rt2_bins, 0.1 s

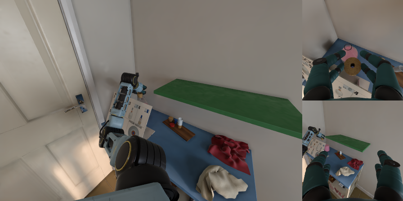R 373 -101 525, 30 95 -11, 95 -28 16, 112, tips 19 -66 131, 19 66 131, -19 66 131, -19 -66 131. L 120 798 325, 31 71 -63, 92 -39 0, 32, tips 19 24 131, 19 -24 131, -19 -26 132, -19 27 132. Base. Head 79 28. Camera 68 91 622, 17 87 -47, 98 -19 0

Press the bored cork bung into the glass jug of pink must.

0 128 128 128 128 128 128 0 128 128 128 128 128 128 128 128 128 128 128 128 129 140 118 126 128 137 182 128 128 128 128 128 128 128 128 128 128 127 127 128 128 128 128 128
